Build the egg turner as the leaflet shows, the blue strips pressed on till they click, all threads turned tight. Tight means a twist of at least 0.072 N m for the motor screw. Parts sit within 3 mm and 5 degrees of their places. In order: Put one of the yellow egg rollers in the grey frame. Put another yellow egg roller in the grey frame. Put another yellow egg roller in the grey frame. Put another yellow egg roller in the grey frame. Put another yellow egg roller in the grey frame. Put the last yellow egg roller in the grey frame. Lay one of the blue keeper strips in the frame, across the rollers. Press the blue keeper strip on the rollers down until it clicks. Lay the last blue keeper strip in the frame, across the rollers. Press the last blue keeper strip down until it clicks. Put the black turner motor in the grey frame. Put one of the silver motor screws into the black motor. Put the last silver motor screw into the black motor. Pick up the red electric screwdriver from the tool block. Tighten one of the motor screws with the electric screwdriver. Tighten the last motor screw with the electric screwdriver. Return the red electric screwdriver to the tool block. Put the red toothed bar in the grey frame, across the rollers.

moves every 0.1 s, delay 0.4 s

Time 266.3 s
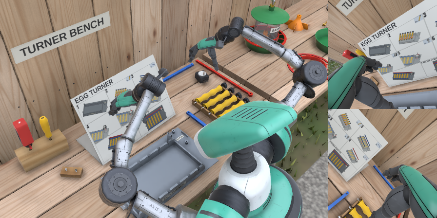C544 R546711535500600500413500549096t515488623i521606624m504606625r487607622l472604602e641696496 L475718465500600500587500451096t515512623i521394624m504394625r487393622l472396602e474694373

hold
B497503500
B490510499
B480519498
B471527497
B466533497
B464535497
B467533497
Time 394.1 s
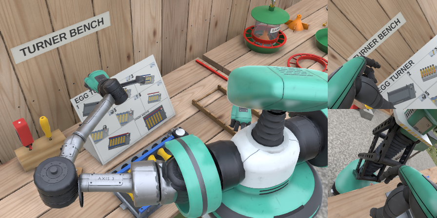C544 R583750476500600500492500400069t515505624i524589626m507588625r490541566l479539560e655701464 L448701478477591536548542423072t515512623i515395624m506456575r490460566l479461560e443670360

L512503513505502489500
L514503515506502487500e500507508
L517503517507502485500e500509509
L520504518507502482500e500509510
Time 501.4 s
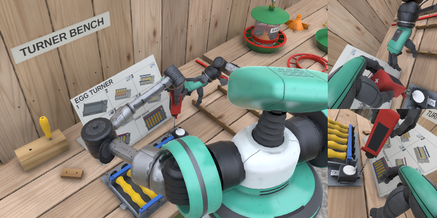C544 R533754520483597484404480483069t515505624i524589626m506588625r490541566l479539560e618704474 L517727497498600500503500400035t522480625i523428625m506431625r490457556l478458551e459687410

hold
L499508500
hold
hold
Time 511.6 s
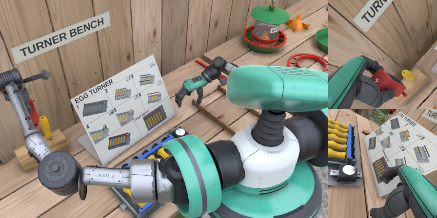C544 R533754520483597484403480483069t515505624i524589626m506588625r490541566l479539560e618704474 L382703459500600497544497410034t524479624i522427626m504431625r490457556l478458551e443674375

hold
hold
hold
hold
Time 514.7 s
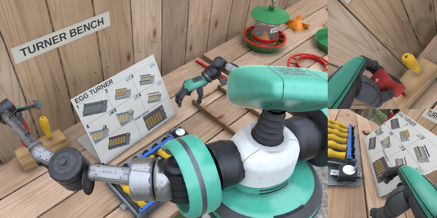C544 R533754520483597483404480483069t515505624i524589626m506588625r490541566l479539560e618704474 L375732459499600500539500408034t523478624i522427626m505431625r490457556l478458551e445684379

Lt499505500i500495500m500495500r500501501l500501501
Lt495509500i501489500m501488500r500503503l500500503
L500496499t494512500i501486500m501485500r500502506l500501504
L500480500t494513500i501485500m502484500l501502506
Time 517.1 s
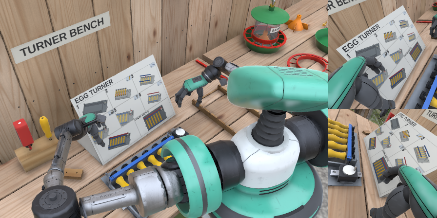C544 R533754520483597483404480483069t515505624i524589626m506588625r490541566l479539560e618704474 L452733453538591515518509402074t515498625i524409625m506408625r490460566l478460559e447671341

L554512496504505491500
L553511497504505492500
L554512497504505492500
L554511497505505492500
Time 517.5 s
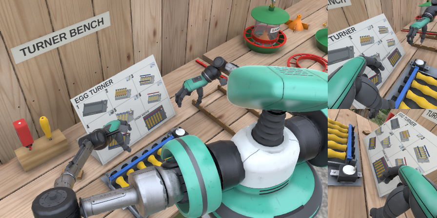C544 R533754520483597483404480483069t515505624i524589626m506588625r490541566l479539560e618704474 L476738452549585517512513402074t515498625i524409625m506408625r490460566l478460559e447671340

L552511496504505492500
L545509497503504493500
L539508497503504494500
L536507497503504495500
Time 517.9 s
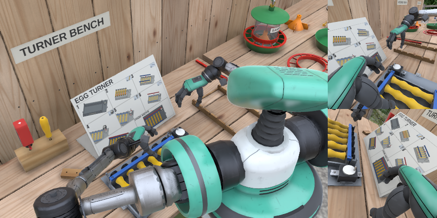C544 R533754520483597484404480483069t515505624i524589626m506588625r490541566l479539560e618704474 L502744450562577519506519402074t515498625i524409625m506408625r490460566l478460559e445679345

L540508497503503495500
Re500498501 L547509497503503494500e515549500
L551510496504503493500
L553513497504503493500
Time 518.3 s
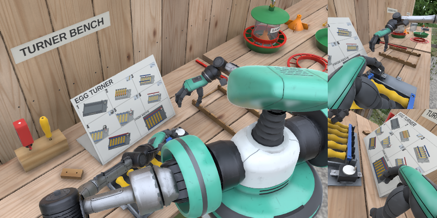C544 R533754520483597484404480483069t515505624i524589626m506588625r490541566l479539560e618704474 L519747449569570518502523403074t515498625i524409625m506408625r490460566l478460559e445685350

L537504499504503495500
L515503498
hold
hold
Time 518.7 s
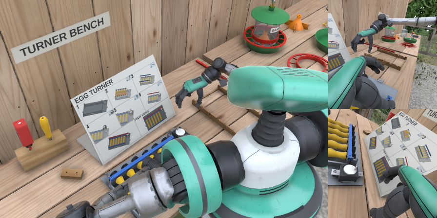C544 R533754520482597484404480483069t515505624i524589626m506588625r490541566l479539560e619703474 L543751448578560517499528404074t515498625i524409625m506408625r490460566l478460559e454710352

L499500500
hold
hold
L500501500
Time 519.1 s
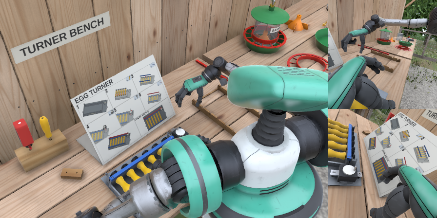C544 R533754520483597484404480483069t515505624i524589626m506588625r490541566l479539560e619703474 L547752447579559517498530405074t515498625i524409625m506408625r490460566l478460559e456713352

hold
hold
R515492499501510499500t500501500m500499500
R531484497501521498500t500507500i500495500m500493500 L500500500
R539481496500525498500t500512500i500489500m500488500
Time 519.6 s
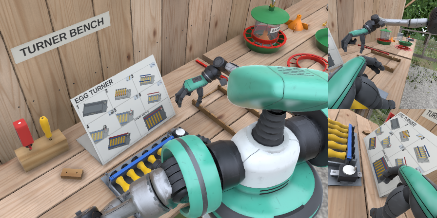C544 R533754520483597483404480483069t515505624i524589626m506588625r490541566l479539560e619703474 L546752447579559517498530405074t515498625i524409625m506408625r490460566l478460559e456713352

R538481495500525499500t500512500i500489500m500488500
R535482495500525499500t500511500i500489500m500488500
R534482495500525498500t500510500i500489500m500495500
R533481496500525498500i500494500m500495500
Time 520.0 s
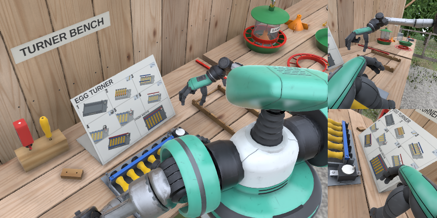C544 R539751520482598487402482498065t515507624i524588626m506586625r490541566l479539560e632703473 L546752448579559517498530405074t515498625i524409625m506408625r490460566l478460559e456713353

R534481496500525499500t500503500i500496500m500497500
R534482495500525499500t500501499i499497499
R534482495500525498500t500509498i499493499m500494499r500500498l500501499
R535481496500526498500t500501500i500499500m500499500r500500499l500501500
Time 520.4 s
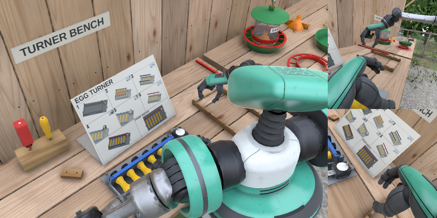C544 R557742518482598496409485539034t515522625i524571626m506572625r490541566l479539560e659695464 L546752447579559517498530405074t515498625i524409625m506408625r490460566l478460559e456713353

R533482497500524499500
R520489498499515499500r500500501
R507496500
Ri500501500
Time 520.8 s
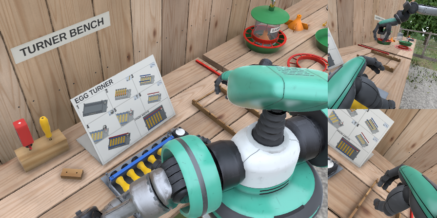C544 R572734516484599503429486569023t515528623i523565625m506567625r490541566l478539559e672686455 L547752447579559517498530405074t515498625i524409625m506408625r490460566l478460559e456713353

hold
hold
hold
B500500503
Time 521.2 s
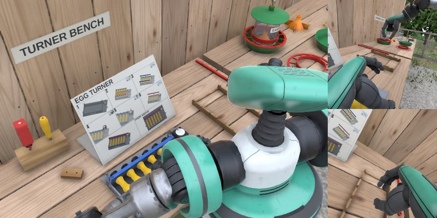C544 R579730516486599506443487581027t515526624i524568626m506568625r490541566l478540559e675684453 L546752447579559517498530405074t515498625i524409625m506408625r490460566l478460559e456713352

B500498512
B500497524
B500495537
B501494548
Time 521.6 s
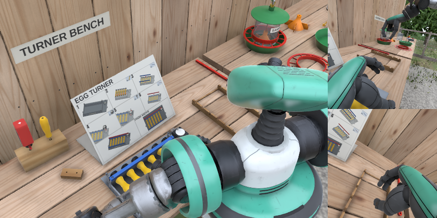C544 R579731516486599506443487581028t515526624i524568626m506568625r490541566l478540559e675684453 L546752447579559517498530405074t515498625i524409625m506408625r490460566l478460559e456713352

B501492558
R500500500 B501492566
B500491571
B501490575
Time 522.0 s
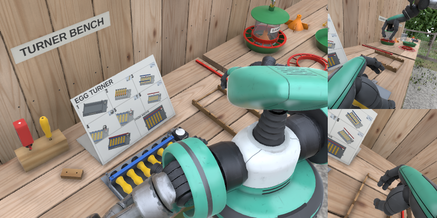C544 R571731517485599505438487577028t515526624i524568626m506568625r490541566l478540559e671684460 L543752446578559522504530405074t515498625i524409625m506408625r490460566l478460559e459713345

B501490576
B501491576
B501491572
B501491566
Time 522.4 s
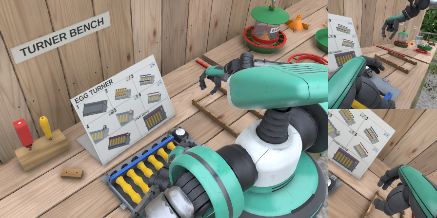C544 R548731517485599502424487564028t515526624i524568626m506568625r490541566l478540559e657684480 L534752442572559537523530407074t515498625i524409625m506408625r490460566l478460559e471713327

B500492559
B500494550
B500495539
B501497526
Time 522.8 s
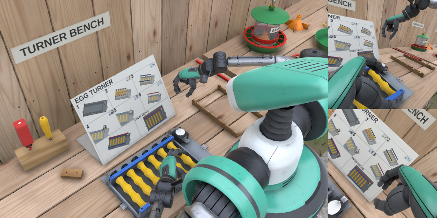C544 R519731510485599498410487543028t515526624i524568626m506568625r490541566l478540559e631684503 L525752434561559553545530416074t515498625i524409625m506408625r490460566l478460559e494713305

B500498513
hold
hold
hold
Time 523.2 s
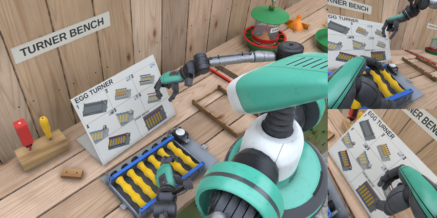C544 R506731503485599496406487531028t515526624i524568626m506568625r490541566l478540559e620684510 L521752429553559561556530422074t515498625i524409625m506408625r490460566l478460559e505713298

hold
hold
R502501503500502500500
R515506517499511499500
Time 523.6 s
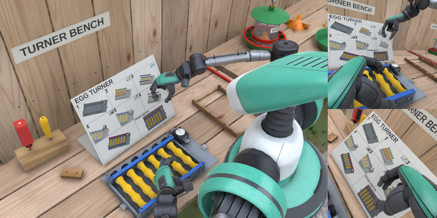C544 R503731502485599496405487528028t515526624i524568626m506568625r490541566l478540559e617684511 L520752428552559562557530424074t515498625i524409625m506408625r490460566l478460559e507713297

R529511532499521499500
R535513539499525499500
R536514539498526498500
R535514540498527498500
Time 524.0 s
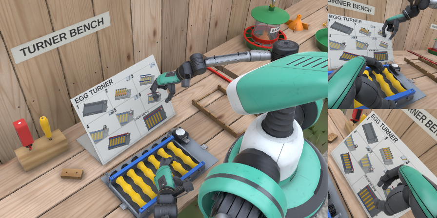C544 R504731503485599496405487530028t515526624i524568626m506568625r490541566l478540559e618684511 L520752428552559562557530424074t515498625i524409625m506408625r490460566l478460559e507713297

R535514540499528498500
R535513540499527498500
R535512540499527498500
R535512541499527498500
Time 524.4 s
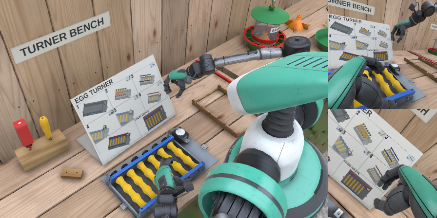C544 R517736518486599498421490560028t515526624i524568626m506568625r490541566l478540559e628678509 L520752428552559562557530424074t515498625i524409625m506408625r490460566l478460559e507713297

R535512540498527498500
R535512540498527497500
R535511540499527497500
R535510540499527498500
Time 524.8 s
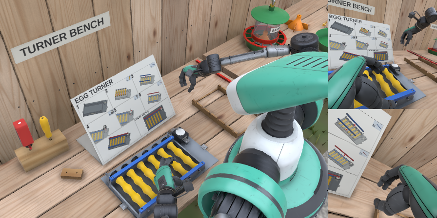C544 R533742536489599501452494587028t515526624i524568626m506568625r490541566l478540559e633673507 L520752428552559562557530424074t515498625i524409625m506408625r490460566l478460559e507713297

R535509540499527498500
R535508541499527498500
R536507541499527498500
R536507541499528497500
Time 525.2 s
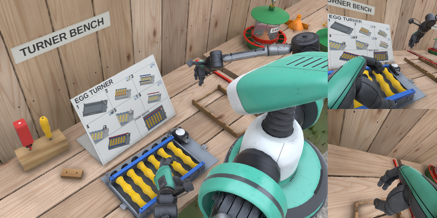C544 R548747554492600502490497599028t515526624i524568626m506568625r490541566l478540559e633673507 L520752428552559562557530424074t515498625i524409625m506408625r490460566l478460559e507713297

R535506541499528497500
R534506541499527498500
R533509539499526498500e472518506
R525519529499520498500
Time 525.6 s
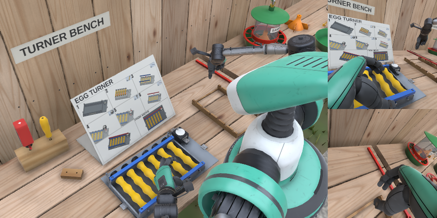C544 R564751571495600502531499595028t515526624i524568626m506568625r490541566l478540559e630676508 L520752428552559562557530424074t515498625i524409625m506408625r490460566l478460559e507713297

R515526519500512499500
R507520509501505499500
R502507503
hold
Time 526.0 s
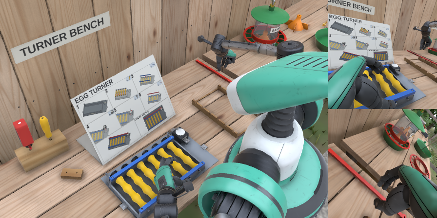C544 R579755589499600500566501575028t515526624i524568626m506568625r490541566l478540559e621684510 L520752428552559562557530424074t515498625i524409625m506408625r490460566l478460559e507713297

hold
R499510502500500500500
R499521504500501500500
R498526504
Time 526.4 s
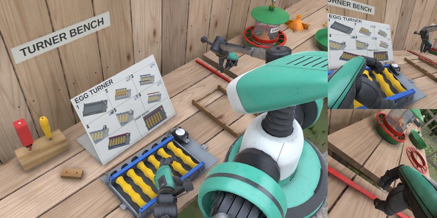C544 R584762594500600500574500567028t515526624i524568626m506568625r490541566l478540559e613690511 L520752428552559562557530424074t515498625i524409625m506408625r490460566l478460559e507712297

R499524504
R500518502
R500512500
R500506500
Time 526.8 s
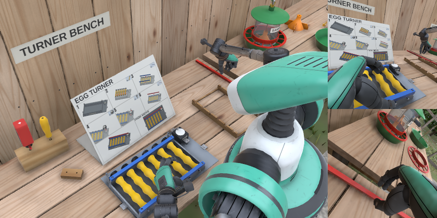C544 R583767595500600500575500566028t515526624i524568626m506568625r490541566l478540559e610692511 L520752428552559562557530424074t515498625i524409625m506408625r490460566l478460559e507712297

hold
hold
hold
R500501500
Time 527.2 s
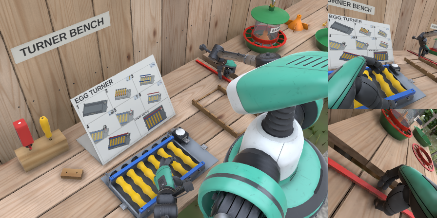C544 R583776596500600500575500566028t515526624i524568626m506568625r490541566l478540559e604697510 L520752428552559562557530424074t515498625i524409625m506408625r490460566l478460559e507712297

R500502500
hold
R500502500
hold
hold
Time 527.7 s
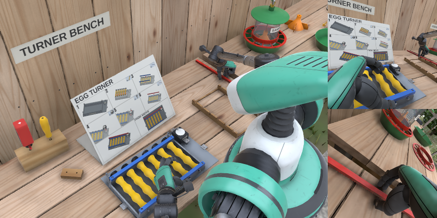C544 R583776596500600500575500566028t515525624i524568626m506568625r490541566l478540559e604697510 L520752428552559562557530424074t515498625i524409625m506408625r490460566l478460559e507712297

R500499500t500505500i500494500m500495500
R500497500
R501497500i500494500m500494500
Rt500504500i500494500m500494500
R500499499i500494500m500495500
Rt500504500i500494500m500494500
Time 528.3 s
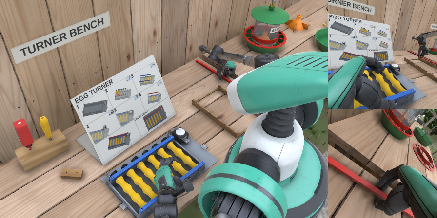C544 R583776596500600500575500566023t515528624i524565626m506566626r490541566l478540559e604697510 L520752428552559562557530424074t515498625i524409625m506408625r490460566l478460559e507712297

Rt500504500i500494500m500494500
Rt500499500i500499500m500494500
Rt500506498i499496498m500498498r500500499
R500497500t501514495i498494497m499496496r500500497l501500498
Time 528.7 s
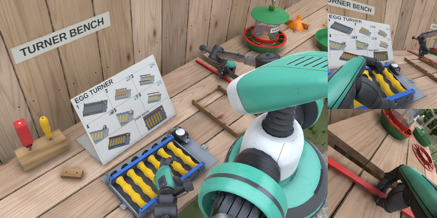C544 R583775596500600500575500566011t515532624i524558626m506558626r490541566l478540559e605697510 L520752428552559562557530424074t515498625i524409625m506408625r490460566l478460559e507712297

R500481500t502520493i498492497m499494496
R500464499500499500500t502518494r500500497l501500497
R499458489500493500500r500500497
R497462477500485500500t502516495i498491496m500492496r500500497l500500498
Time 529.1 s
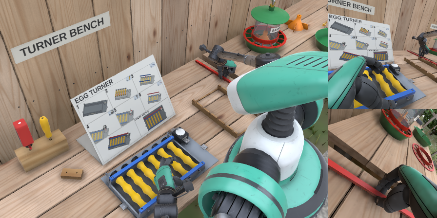C544 R583775596500600500575500566008t515533624i524556625m506556625r490541565l479540559e605697510 L520752428552559562557530424074t515498625i524409625m506408625r490460566l478460559e507712297

R497470467499478500500r500500497l500500498
R496477462499473500500
R495481460499471500500m499492496r500501497l500501498
R494482459499471501500e533463484
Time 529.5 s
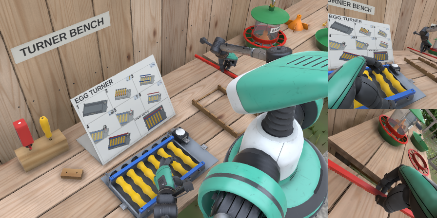C544 R582759591500600501567499574007t515534624i524556626m506556625r490540561l479540556e620686510 L520752428552559562557530424074t515498625i524409625m506408625r490460566l478460559e507712297

R492483458498472501500r500501498l500501498e529465481
R490484457498472500500e524469481
R484485454499473500500r499501498l500501498
R478487453499475501500
